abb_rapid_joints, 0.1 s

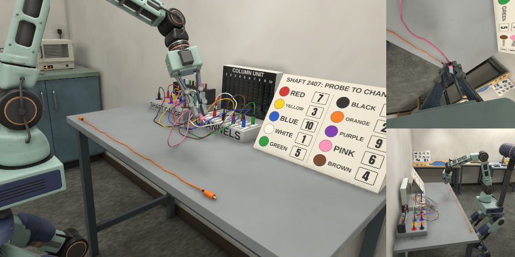R joints -2 13 -19 104 -32 61 -64, 442 -257 179, -5 -54 -84, 90 -38 19, 13. Torso joints 223. Base. Camera -111 -848 402, 63 70 -33, 75 -66 3
MoveAbsJ [-2.4,13.0,-18.9,104.3,-32.5,60.9,-64.2], vmax, fine, tool0;
g_MoveTo 12.6;
Set_torso [222.7];
Set_base [0.0,0.0,0.0];

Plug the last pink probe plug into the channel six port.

MoveAbsJ [-2.3,12.6,-17.1,100.8,-21.8,61.7,-59.1], vmax, fine, tool0;
g_MoveTo 0.0;
Set_base [-0.2,0.0,0.0];
